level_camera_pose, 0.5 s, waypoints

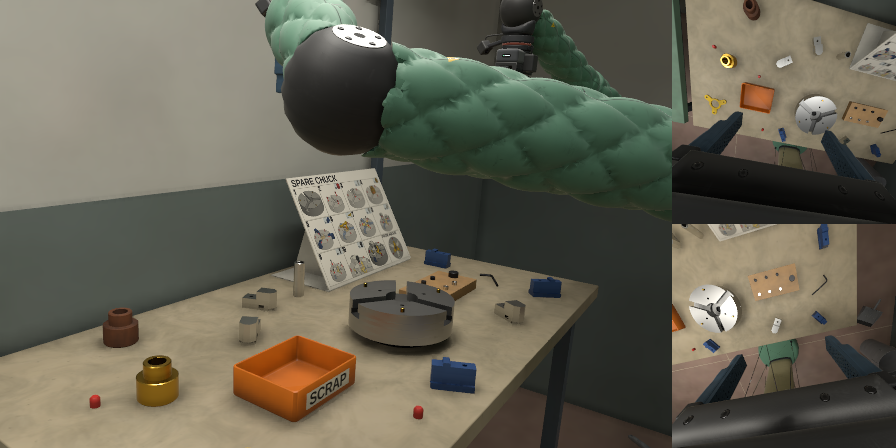R 389 -13 1274, 0 100 0, 59 0 81, 110. L -53 -27 979, 0 100 0, 59 0 81, 110. Base. Camera 451, 1 21 98, 100 -5 0
R597497569500600500559500581110 L487493495500600500559500581110 B500500500

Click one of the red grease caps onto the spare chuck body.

R595498570500600500559500581110 L485495497500600500559500581110 B455500500
